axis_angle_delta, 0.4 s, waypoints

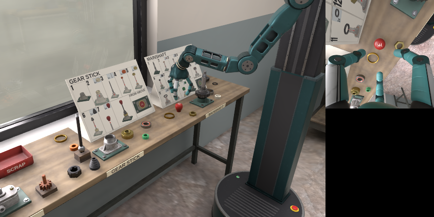R 317 -417 117, -2 0 -100, 6 100 0, 76, tips 0 -47 152, 40 23 152, -40 23 153. Base. Camera 1357 481 739, -64 -62 -46, -70 71 2

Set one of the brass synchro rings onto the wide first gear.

position: 5.7 -0.4 -6.3; rotation: -0.06 -0.09 0.99 6.2; gripper: 7.7; thumb: 0.0 0.0 0.0; index: 0.1 0.0 0.0; middle: 0.0 0.0 0.0
